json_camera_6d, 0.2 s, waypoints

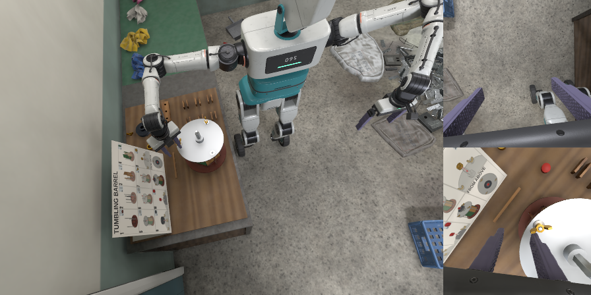R -219 11 1055, 10 39 91, 74 -64 20, 50. L 659 -105 988, 9 40 91, -97 23 0, 128. Base. Camera 1163, -10 -40 -91
{"right": {"position": [-0.219, 0.011, 1.055], "rotation": [-0.664, -0.659, 0.353, 0.742, -0.641, 0.198], "gripper": 0.050}, "left": {"position": [0.659, -0.105, 0.988], "rotation": [0.211, 0.888, -0.408, -0.973, 0.231, 0.000], "gripper": 0.128}, "base": [0.000, 0.000, 0.000]}

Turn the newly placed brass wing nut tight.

{"right": {"position": [-0.235, 0.004, 1.061], "rotation": [-0.664, -0.660, 0.353, 0.742, -0.638, 0.203], "gripper": 0.050}, "left": {"position": [0.658, -0.105, 0.987], "rotation": [0.211, 0.888, -0.408, -0.973, 0.232, 0.001], "gripper": 0.128}, "base": [0.000, 0.000, 0.000]}
